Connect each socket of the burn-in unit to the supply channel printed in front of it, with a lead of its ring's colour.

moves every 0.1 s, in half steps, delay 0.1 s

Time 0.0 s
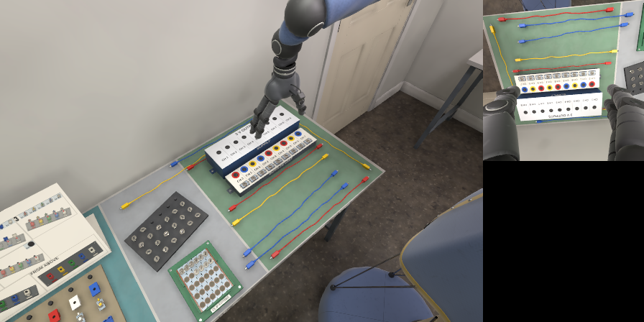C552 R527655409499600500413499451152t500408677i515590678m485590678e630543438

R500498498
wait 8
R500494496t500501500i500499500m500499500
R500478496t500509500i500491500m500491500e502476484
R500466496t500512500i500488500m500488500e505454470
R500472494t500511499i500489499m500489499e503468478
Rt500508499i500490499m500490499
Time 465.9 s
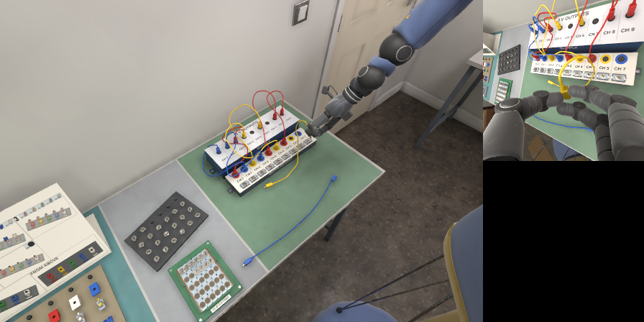C552 R556679414445583491563548561000t500489661i515516663m485499657e669521439

R438440364465486481500
R440434366465484477500
R442424374463482473500
R453402397461478473500e461574525
R466384427459478475500
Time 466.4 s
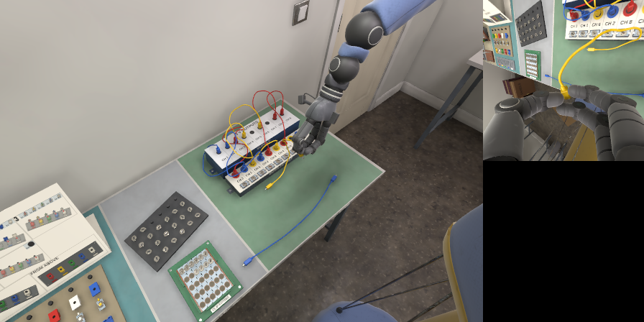C552 R540660379465584458566554553000t500489661i515516663m485499657e661532445

R483382458473484483500
R495392482
R502408492
R502422496
R500434496
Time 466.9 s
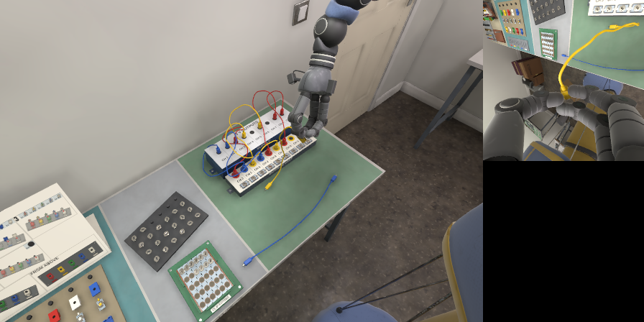C552 R537632371478579443567555550000t500489661i515516663m485499657e660536446

R500444498
R500450498498500500500
R500452496t500520485i500474483m500491493
R502452496t500517488i500477486m500494495
R502454496t500514491i500479488m500497497
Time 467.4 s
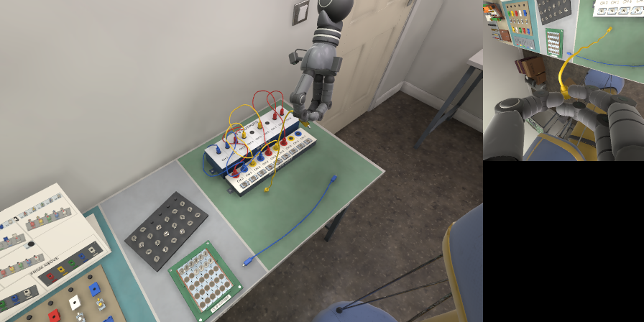C552 R537618371478579442567555550000t500489661i515516663m485499657e664532444

R502460496500498500500t500511494i500482490m500499499e512498498
R502466496500496502500t500511493
R500470496500494504500
R502472496500492504500
R502474494502490506500
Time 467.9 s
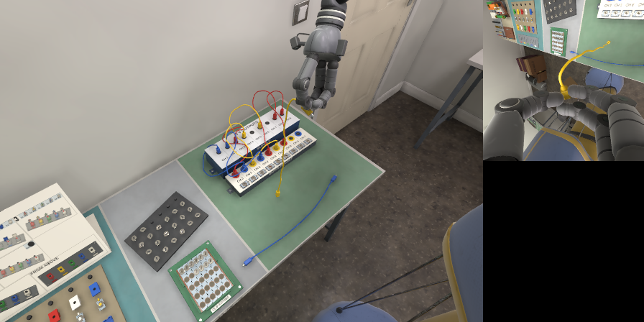C552 R537609371478578442564557552000t500489661i515516663m485500658e665531443

R502476490502488506500
R500480486502486506500
R498486484502484508500
R495492482502482508500
R495496478502482508500
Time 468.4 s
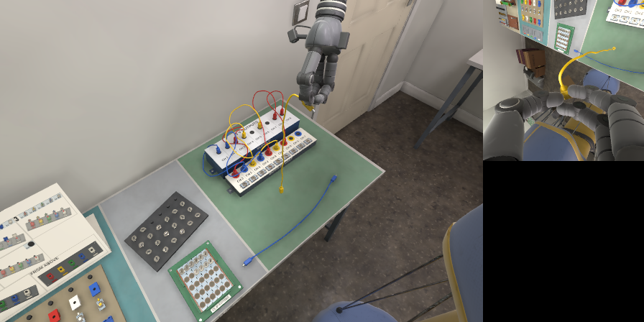C552 R537604369480578441553559561000t500489661i515516663m485500658e663533444

R493498476502482508500
R491500474502480508500
R489500472502480508500
R489500472502480506500
R491500472502480506500
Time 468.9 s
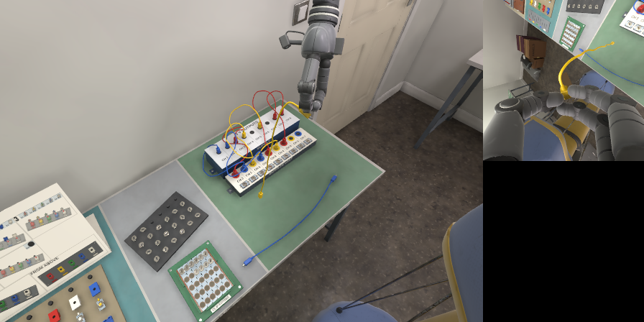C552 R534605363485578440536561570000t500489661i515516663m485500658e654543449

R491502472502482508500
R491506474502482508500
R491512476500484508500
R491514480500486506500
R494514484502488506500
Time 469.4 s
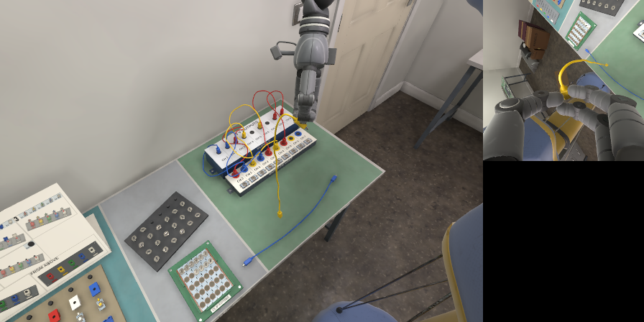C552 R531607357490578438520562576000t500489661i515516663m485500658e641559452

R496512488502488506500
R498510490502490504500
R500516492
R500522492500498502500
R502514494500498502500
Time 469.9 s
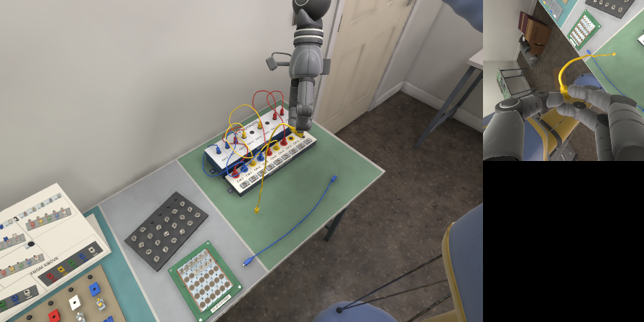C552 R530612355492578438511562578000t500489661i515516663m485500658e634566452

hold
hold
hold
hold
hold
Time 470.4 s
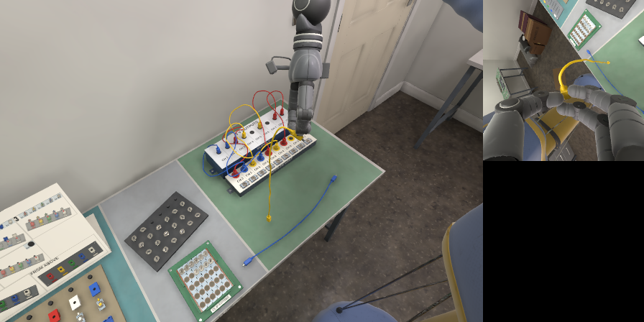C552 R530614354492578438510562578000t500489661i515516663m485500658e635566452

hold
R502498494
hold
hold
hold
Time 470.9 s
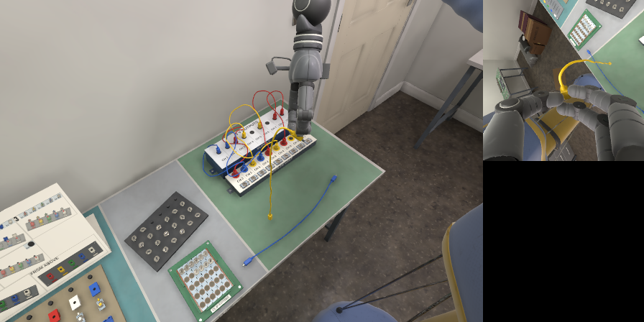C552 R530614354492578438510562578000t500489661i515516663m485500658e634566452

hold
hold
hold
hold
hold
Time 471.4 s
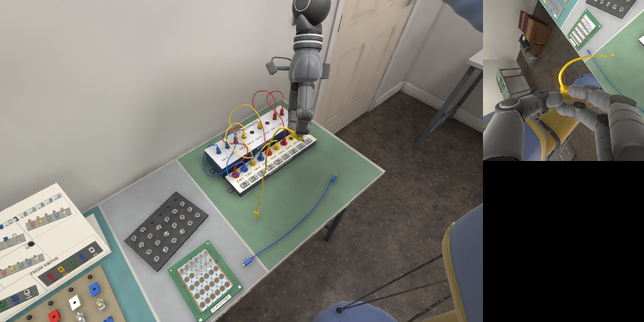C552 R530614354492578438510562578000t500489661i515516663m485500658e634566452

hold
hold
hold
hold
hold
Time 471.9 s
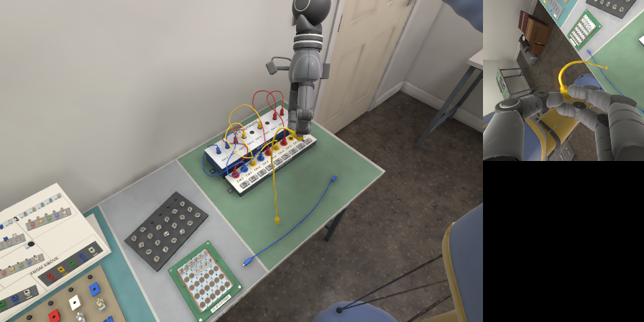C552 R530614354492578438510562578000t500489661i515516663m485500658e634566452

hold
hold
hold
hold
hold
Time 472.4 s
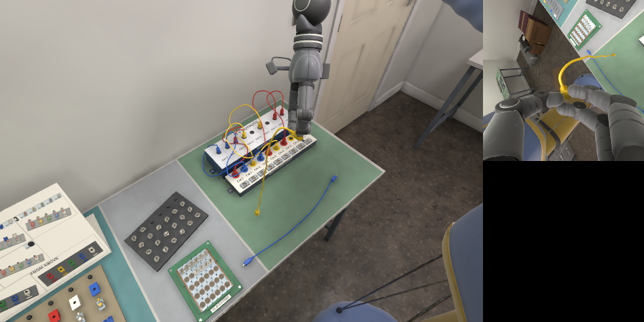C552 R530614354492578438510562578000t500489661i515516663m485500658e634566452

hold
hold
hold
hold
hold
